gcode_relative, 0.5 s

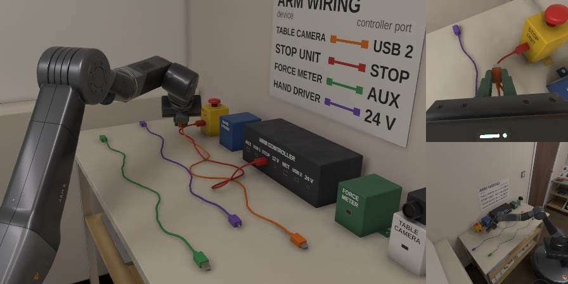R 845 84 71, 62 36 -70, 50 -87 0, 17. Base. Camera -271 -520 473, 86 38 -35, 41 -91 0

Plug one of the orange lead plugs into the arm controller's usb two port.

G91 G1 X-75.4 Y-94.7 Z1.3 A-0.2 B0.1 C-17.2 S0.0
